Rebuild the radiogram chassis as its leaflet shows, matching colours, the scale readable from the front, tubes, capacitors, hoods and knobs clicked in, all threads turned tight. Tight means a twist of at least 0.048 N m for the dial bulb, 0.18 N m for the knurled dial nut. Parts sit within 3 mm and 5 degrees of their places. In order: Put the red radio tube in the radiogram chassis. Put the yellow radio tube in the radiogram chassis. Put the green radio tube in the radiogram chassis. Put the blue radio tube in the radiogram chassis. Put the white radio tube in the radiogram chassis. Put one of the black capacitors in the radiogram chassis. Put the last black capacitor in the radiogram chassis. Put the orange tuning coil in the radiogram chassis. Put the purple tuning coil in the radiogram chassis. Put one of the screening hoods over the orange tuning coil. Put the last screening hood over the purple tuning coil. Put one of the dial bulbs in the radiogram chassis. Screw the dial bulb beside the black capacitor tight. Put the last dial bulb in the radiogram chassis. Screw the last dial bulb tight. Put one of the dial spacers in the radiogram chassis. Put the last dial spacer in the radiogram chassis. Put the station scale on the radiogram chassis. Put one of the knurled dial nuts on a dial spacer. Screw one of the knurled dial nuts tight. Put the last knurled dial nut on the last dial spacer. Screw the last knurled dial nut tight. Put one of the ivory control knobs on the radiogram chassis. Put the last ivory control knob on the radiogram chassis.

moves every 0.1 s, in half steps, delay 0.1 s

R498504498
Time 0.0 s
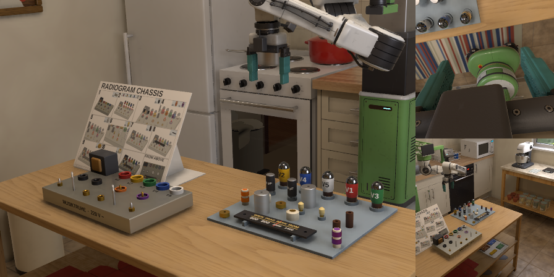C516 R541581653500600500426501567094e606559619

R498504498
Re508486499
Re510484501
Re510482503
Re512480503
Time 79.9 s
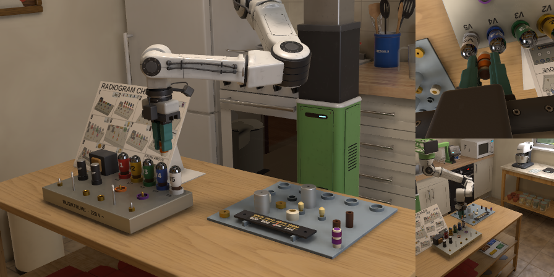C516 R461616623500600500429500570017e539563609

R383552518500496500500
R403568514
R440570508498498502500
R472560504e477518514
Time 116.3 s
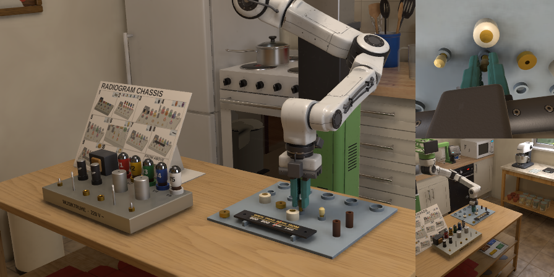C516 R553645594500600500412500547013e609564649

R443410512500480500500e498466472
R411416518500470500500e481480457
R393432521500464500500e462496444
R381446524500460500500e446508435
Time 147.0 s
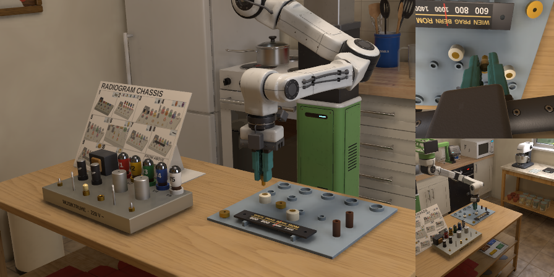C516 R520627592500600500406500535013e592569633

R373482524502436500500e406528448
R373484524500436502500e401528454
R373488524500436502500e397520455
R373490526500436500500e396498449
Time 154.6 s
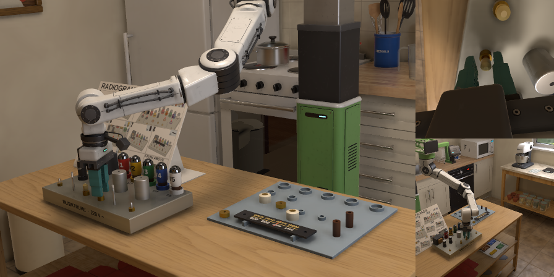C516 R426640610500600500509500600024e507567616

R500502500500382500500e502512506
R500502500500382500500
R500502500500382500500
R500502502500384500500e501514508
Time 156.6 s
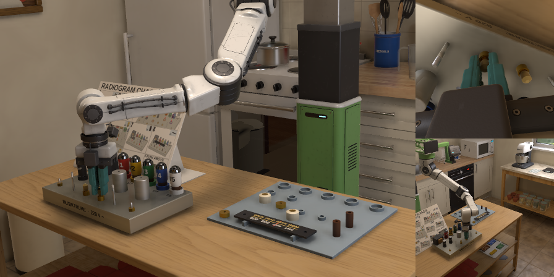C516 R426640610499600500408499539013e508572618

R502502500498618498500e497478488
R502502500498618500500
R502502500500618500500
R504502500500618498500e497476488
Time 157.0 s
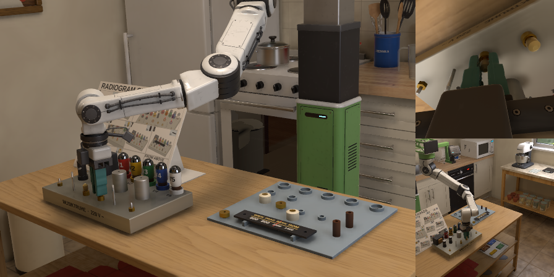C516 R425640611499600500478499597013e507569617

R504502500498618498500
R504502500498616498500
R504502498498616498500
R504502498498618498500e497478492
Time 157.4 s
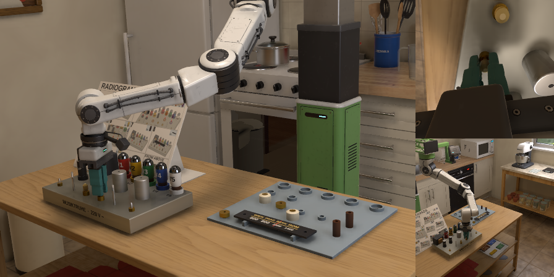C516 R425640611500600500557500582013e506565615

R504502498498618500500
R502502498500618500500
R502502498500616498500e495480492
R502502498498616498500
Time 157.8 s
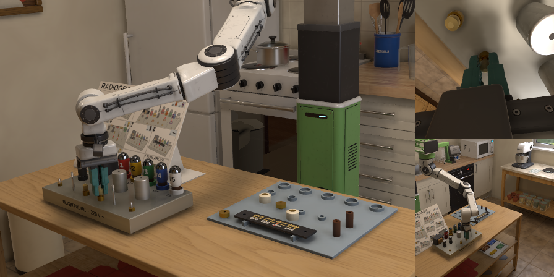C516 R426640611500600501597500522013e506562614

R502502496498618500500
R502502496498618500500
R502502496498616500500e498482494
R502502496498610500511
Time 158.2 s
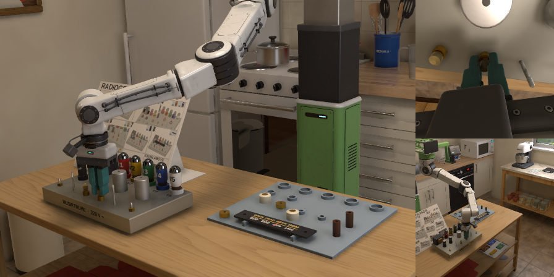C516 R426640611500600500582500443013e505560613

R500502498500572500500
R500502498500530500500
hold
hold
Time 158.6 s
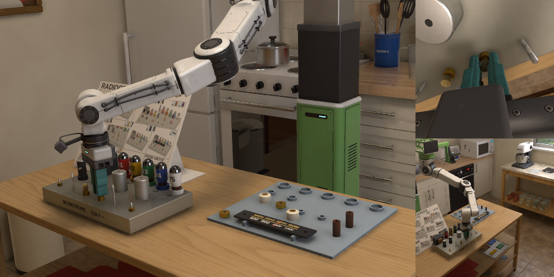C516 R426640611500600501550500414017e505559613

hold
hold
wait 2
R500502500500452500500
R500502500500406500500e502502500
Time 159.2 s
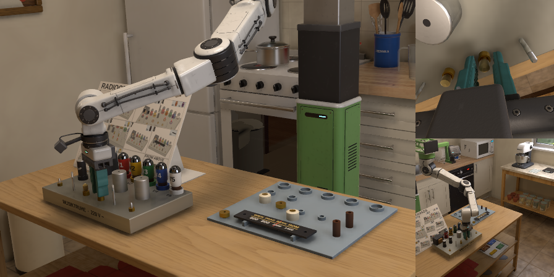C516 R426640610500600500553500415024e505559613

R500500500500384500500
R500500500500384500500
R500502500500384500500e504508502
R500502500500382500500
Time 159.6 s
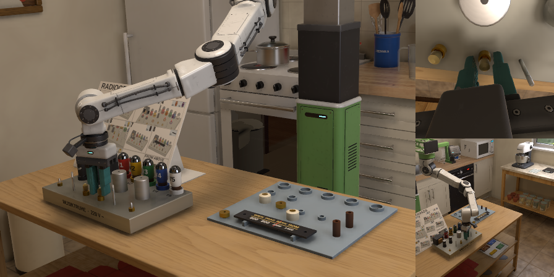C516 R426640610500600500600500490024e506561614

R500502500500382500500
R502502502500382500500e502508502
R500502500500384500500
R500502500500384500500
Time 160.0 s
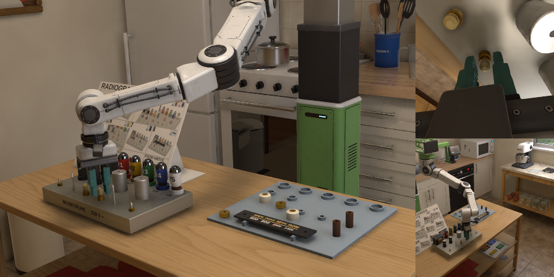C516 R426640610500600500574500567024e506564615

R500502500500382500500
R500500500500382500500e502510504
R500502502502382500500
R500502500500382500500
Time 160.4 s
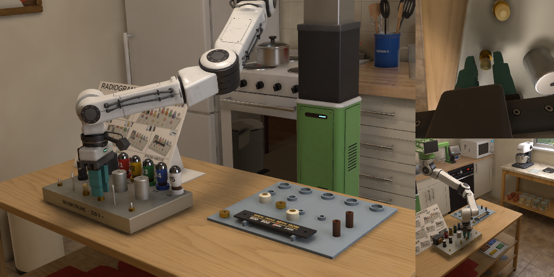C516 R426640610500600500510500600024e507567616

R500502500500382500500e502512506
R500502502500384500500
R500502500500384500500
R500502500500382500500e503514508
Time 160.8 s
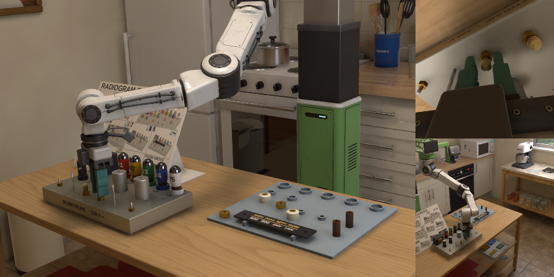C516 R426640610500600500425500566024e508571618

R500502500500382500500
R500502500500382500487
R500504502500384500500e503518510
R500502500500390500500
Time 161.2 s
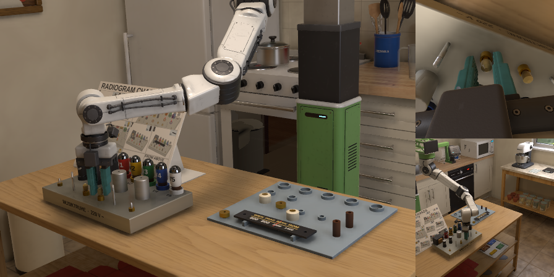C516 R426640610500600500401500489024e508575620

R500502500500430500500
R500500500500480500500
R500500500500542500500
R502502500500588500500e501480486
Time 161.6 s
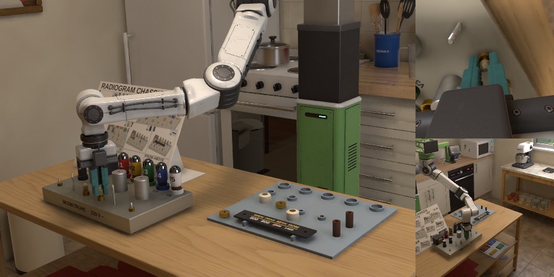C516 R426640610500600500407500463013e508576621

R502502500500612500500
R502502500500618500500
R502502500500618500500e499476486
R502502500500618500500
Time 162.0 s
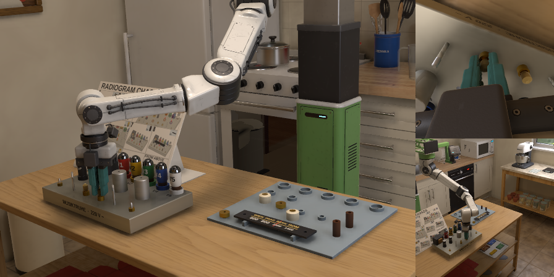C516 R426640610500600500408500539013e508572618

R502502500498618500500
R502502500498618498500e497476488
R502502500498618498500
R502502500500618498500
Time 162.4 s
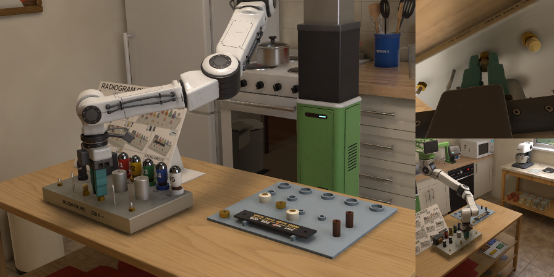C516 R425641611500600500468500595013e507568616

R504502500500618500500
R504502500498618500500e499480490
R504502498498618500500
R502502498498618498500
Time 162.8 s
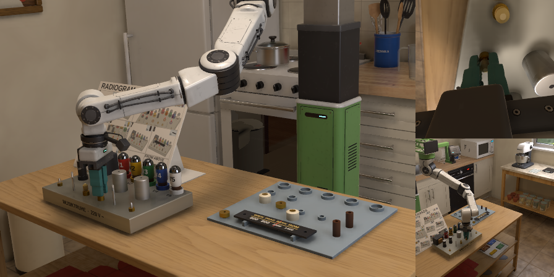C516 R426641611499600500558500582013e507565615

R502502498498618498500e495478492
R502500498498618498500
R502500498500618500500
R502500498500618500500
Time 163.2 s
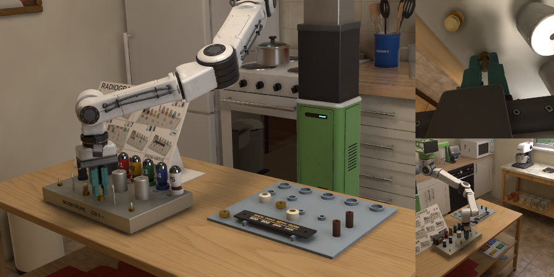C516 R426641611500600500598500522013e506562614

R502500498498618500500e497480492
R502500498498618500500
R502500498498618500500
R502500498500610500511
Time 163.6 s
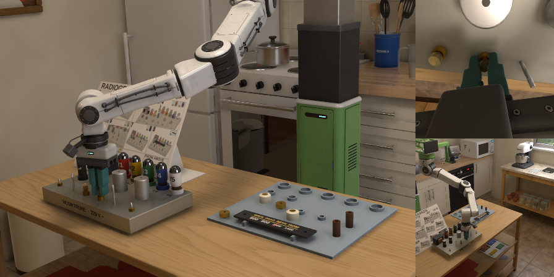C516 R426641611500600500575500434013e505560613

R500500498500572500500e496484494
R500500498
R500500498498506500500
hold
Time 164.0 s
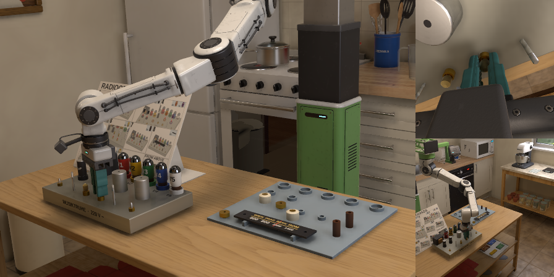C516 R426641610500600500550500413024e505558613

R500502500
hold
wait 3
R500502500500452500500
R500502500500406500500
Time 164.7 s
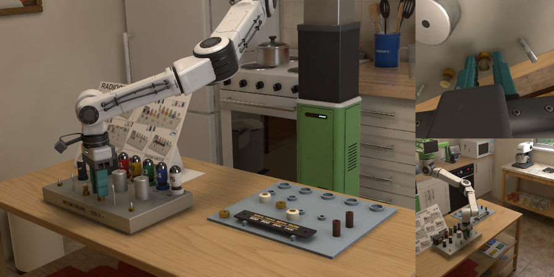C516 R426641610500600500568500426024e505559613

R500502500500384500500
R500502502502384500500e502506502
R500502500500382500500
R500502500500382500500
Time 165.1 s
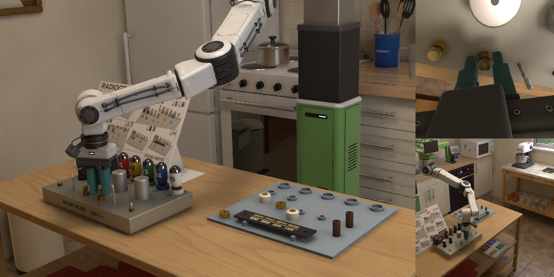C516 R426641610500600500600500500024e505561614

R500502502500382500500e504508502
R502502500500384500500
R500500500500384500500
R500502500500382500500
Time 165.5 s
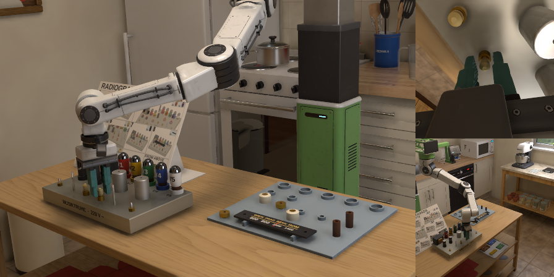C516 R426640610500600500567500574024e506564615

R500502502500382500500e502510504
R500502500500382500500
R500502500500384500500
R500504502500384500500e502512506
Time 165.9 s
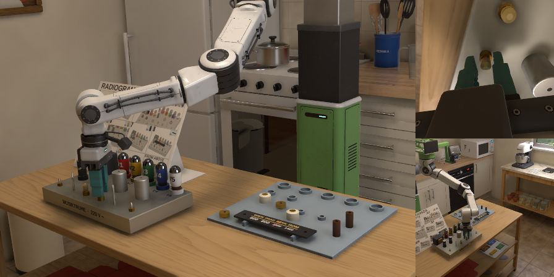C516 R426641610500600500500500600024e507567616

R500502500500382500500
R500500500500382500500
R500502500500382500500e502514506
R500502500500384500500
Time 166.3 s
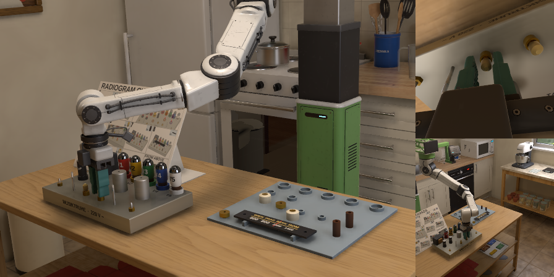C516 R426641610500600500425500567024e507570618

R500502502500384500500
R500502502500382500500e503516510
R500502500500382500500
R500502498500382500487
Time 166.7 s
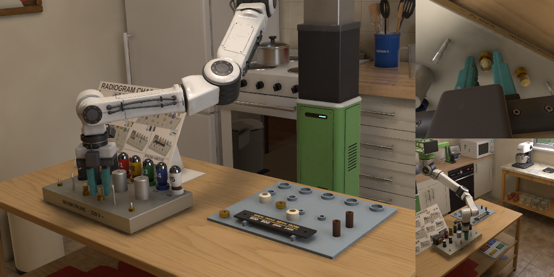C516 R426640610500600500402500479024e508574620

R500502500500382500500e503518512
R500502500500390500500
R500502500500430500500
R500502500500480500500
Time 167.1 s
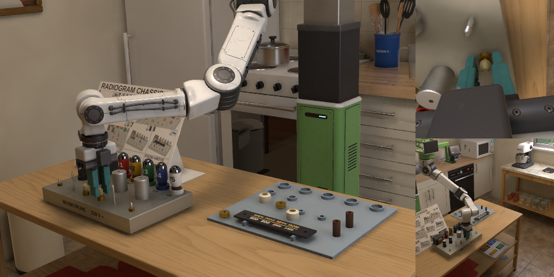C516 R426641610500600500432501427014e508578623

R500502500498542500500e503486490
R500502500500590500500
R500502500500612500500
R500502500500616500500e501478486
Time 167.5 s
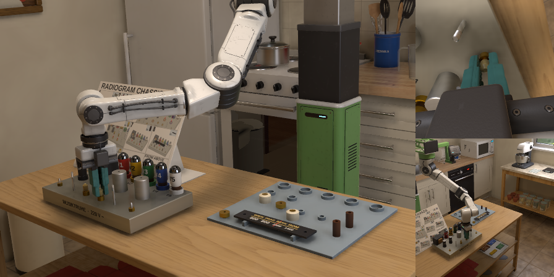C516 R426641610500600500405500468013e508575621

R502502500500618500500
R502502500500618500500
R502502500500618500500e499476486
R502502502500618498500
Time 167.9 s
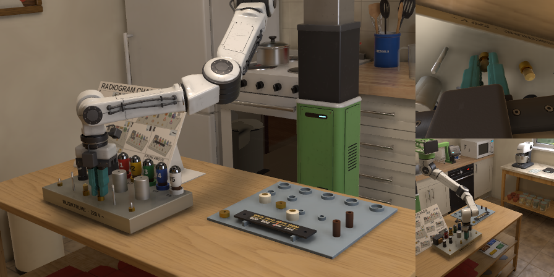C516 R425641610499600500419499558013e508571618

R502502500498616498500
R502502500498616500500e499480488
R502502500500618500500
R504502500500618498500
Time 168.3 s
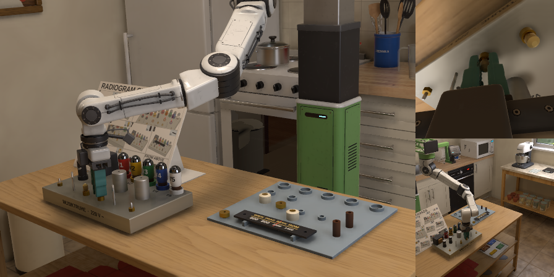C516 R425641611499600500478499598013e507568616

R504502500498618498500e495478490
R504502500498618498500
R504502498498618498500
R504502498500616500500
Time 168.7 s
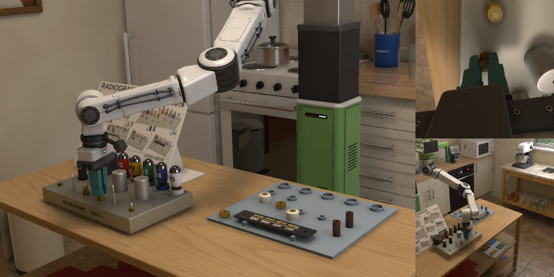C516 R425641611500600500558500581013e506565615

R504502498500616500500e497480492
R502502498498618498500
R502502498498618498500
R502502496498618500500
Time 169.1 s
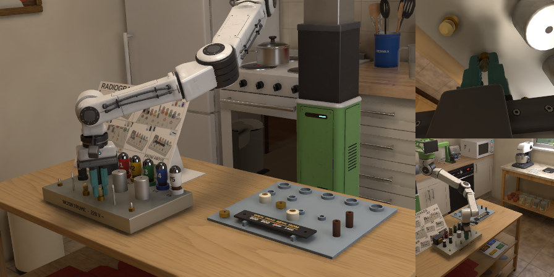C516 R426641611500600501600500501013e505562614

R502502498498618500500e499482492
R502502498498610500500
R502502500500570500500
R502502500500528500500
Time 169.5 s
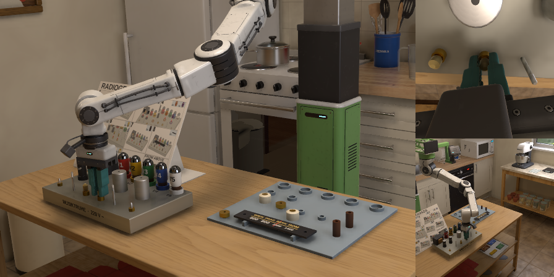C516 R426641610499600500582501442013e505560613

hold
hold
R502500500500520498500
R502502500500538498500
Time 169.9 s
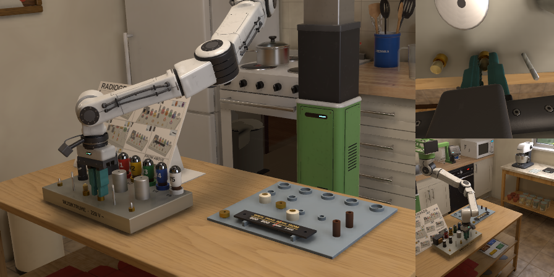C516 R426641611500600500578500437013e505560613

R502502500500532500500
hold
hold
hold
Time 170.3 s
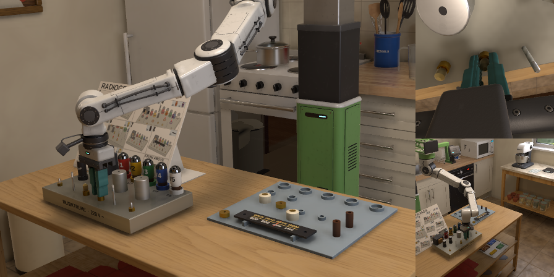C516 R426641611499600500568501427013e505560613

R502500500500500498510
hold
hold
hold
hold
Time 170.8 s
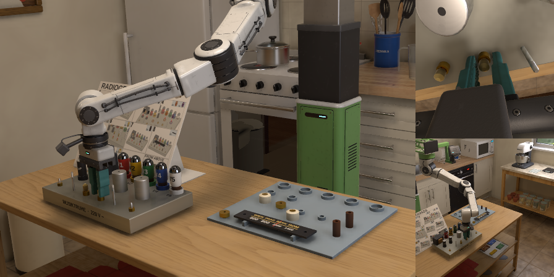C516 R426641610500600500568500427023e505560613

R500498500
R500478500
R504454500500496500510e511470485
R522436493500486500500e530456474
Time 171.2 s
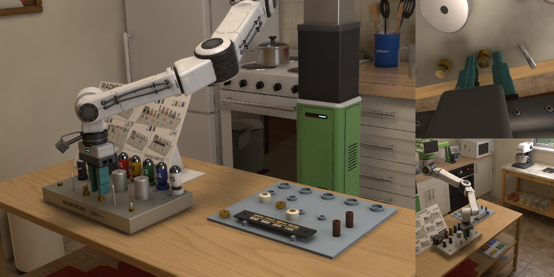C516 R427634610500600500570500428033e506557612

R545434483500474500500
R576442473500456500500
R602454465500442500500
R616468458500434500500
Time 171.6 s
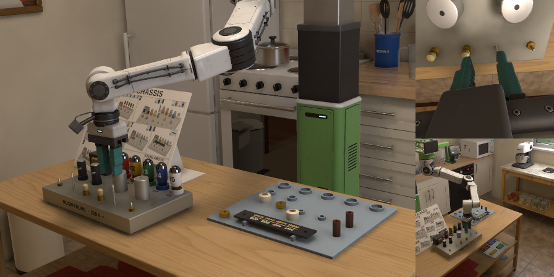C516 R444623604500600499589500455033e522551606

R620480458502432500500e619490488
R622490458502430500500e618492496
R623494456502430498500e617498506
R624498458500430498500e613500515
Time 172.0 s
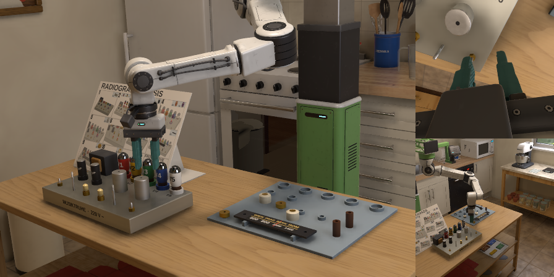C516 R469620595500600500600500504033e547550605

R622500458500430500500e608500521
R622504458500430500500e604502527
R621506456502430500500e600502534
R621508456500430500500
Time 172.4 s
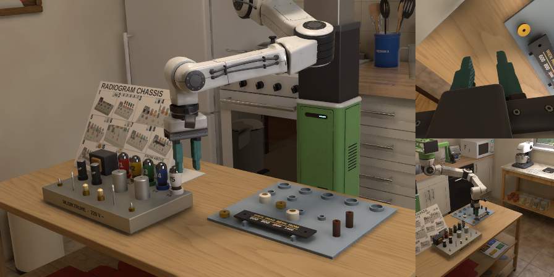C516 R494620586499600500585500552033e569551611

R622512458500430500500
R622514458500430498500
R621516456500432498500
R620518458500432500500e563504544
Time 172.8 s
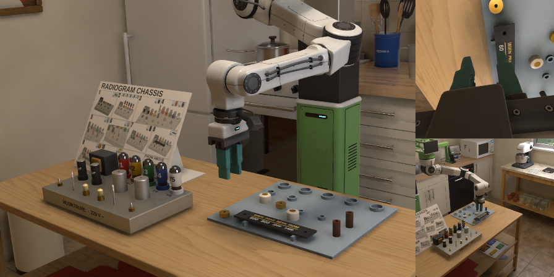C516 R516623578500600500555500583033e586554620

R620522458500432500500
R622524458500432500500
R620528458500432500500
R618532458500432500500e530510532
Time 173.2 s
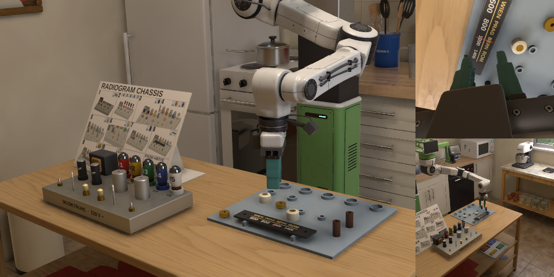C516 R541627569499600500509500600033e597557629

R616538458500434498500e520510525
R610544461500438498500e511514519
R596550466500444500500e503520514
R567552478500460500500e497520508
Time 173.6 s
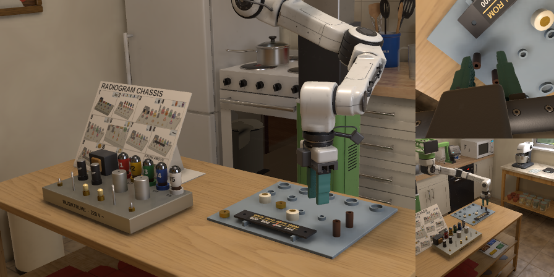C516 R563636561500600500465499594033e599560634

R537546488498478498500
R514528495498492498500
hold
R500502500
